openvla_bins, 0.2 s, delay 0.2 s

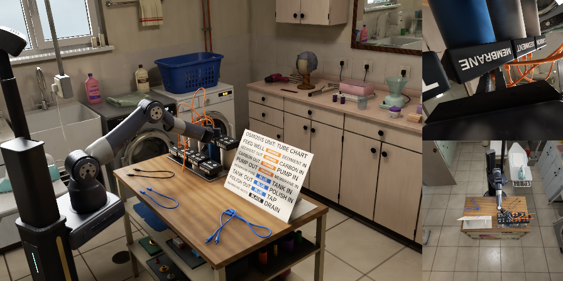R 8 -51 2122, 15 -12 98, -99 1 16, 12. Base. Camera 935, -6 -92 -37

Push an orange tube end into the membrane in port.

128 127 128 128 128 128 0 128 128 128
